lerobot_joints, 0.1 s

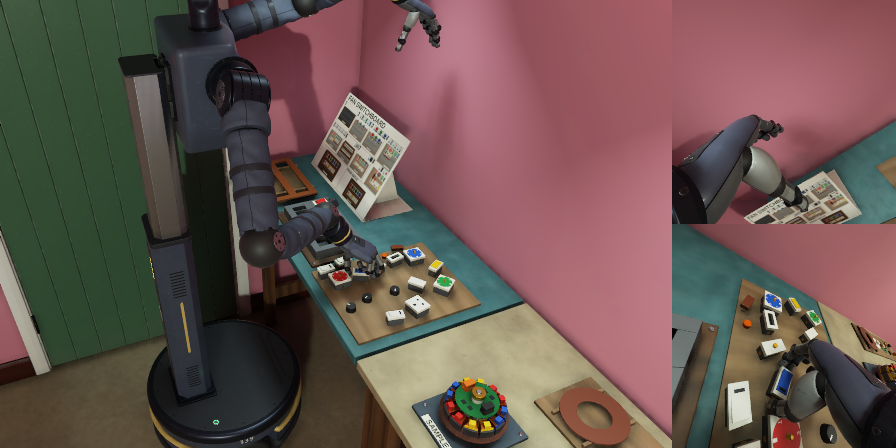R joints -15 46 -33 114 -10 -64 82, 354 -299 834, 0 0 -100, 90 -44 0, 50, tips 15 14 125, 24 79 125, 6 79 125, -10 40 67, -21 39 60. L joints 103 1 -69 68 60 -98 61, 607 -65 1372, 0 0 -100, -100 0 0, 96, tips 15 12 123, 21 -106 124, 4 -106 125, -13 -107 122, -28 -104 102. Torso joints 861. Base. Camera -242 -1384 1853, 35 74 -57, 91 -41 3
{"right_j1.pos": -14.5, "right_j2.pos": 46.4, "right_j3.pos": -33.2, "right_j4.pos": 114.2, "right_j5.pos": -10.3, "right_j6.pos": -64.0, "right_j7.pos": 81.7, "right_grip.pos": 52, "right_thumb_x.pos": 15.3, "right_thumb_y.pos": 14.4, "right_thumb_z.pos": 124.6, "right_index_x.pos": 23.9, "right_index_y.pos": 79.3, "right_index_z.pos": 125.4, "right_middle_x.pos": 6.5, "right_middle_y.pos": 79.1, "right_middle_z.pos": 125.4, "right_ring_x.pos": -10.1, "right_ring_y.pos": 40.4, "right_ring_z.pos": 66.5, "right_little_x.pos": -21.5, "right_little_y.pos": 39.5, "right_little_z.pos": 60.0, "left_j1.pos": 102.8, "left_j2.pos": 0.8, "left_j3.pos": -69.4, "left_j4.pos": 68.3, "left_j5.pos": 59.8, "left_j6.pos": -98.1, "left_j7.pos": 60.8, "left_grip.pos": 100, "left_thumb_x.pos": 15.1, "left_thumb_y.pos": 12.0, "left_thumb_z.pos": 123.1, "left_index_x.pos": 21.1, "left_index_y.pos": -105.7, "left_index_z.pos": 124.2, "left_middle_x.pos": 4.0, "left_middle_y.pos": -106.2, "left_middle_z.pos": 125.3, "left_ring_x.pos": -12.5, "left_ring_y.pos": -106.9, "left_ring_z.pos": 121.5, "left_little_x.pos": -28.1, "left_little_y.pos": -104.4, "left_little_z.pos": 102.2, "t1.pos": 860.5, "forward.pos": 0.0, "left.pos": 0.0, "turn_left.pos": 0.0}

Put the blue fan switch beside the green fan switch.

{"right_j1.pos": -14.6, "right_j2.pos": 46.4, "right_j3.pos": -33.2, "right_j4.pos": 114.3, "right_j5.pos": -10.4, "right_j6.pos": -64.0, "right_j7.pos": 81.8, "right_grip.pos": 52, "right_thumb_x.pos": 15.1, "right_thumb_y.pos": 14.2, "right_thumb_z.pos": 124.6, "right_index_x.pos": 23.6, "right_index_y.pos": 79.7, "right_index_z.pos": 125.3, "right_middle_x.pos": 6.4, "right_middle_y.pos": 79.9, "right_middle_z.pos": 125.3, "right_ring_x.pos": -10.1, "right_ring_y.pos": 40.4, "right_ring_z.pos": 66.6, "right_little_x.pos": -21.3, "right_little_y.pos": 39.5, "right_little_z.pos": 60.1, "left_j1.pos": 102.7, "left_j2.pos": 0.8, "left_j3.pos": -69.4, "left_j4.pos": 68.3, "left_j5.pos": 59.8, "left_j6.pos": -98.1, "left_j7.pos": 60.9, "left_grip.pos": 100, "left_thumb_x.pos": 15.1, "left_thumb_y.pos": 12.0, "left_thumb_z.pos": 123.1, "left_index_x.pos": 21.1, "left_index_y.pos": -105.7, "left_index_z.pos": 124.2, "left_middle_x.pos": 4.0, "left_middle_y.pos": -106.2, "left_middle_z.pos": 125.3, "left_ring_x.pos": -12.5, "left_ring_y.pos": -106.9, "left_ring_z.pos": 121.5, "left_little_x.pos": -28.1, "left_little_y.pos": -104.4, "left_little_z.pos": 102.2, "t1.pos": 860.5, "forward.pos": 0.0, "left.pos": 0.0, "turn_left.pos": 0.0}
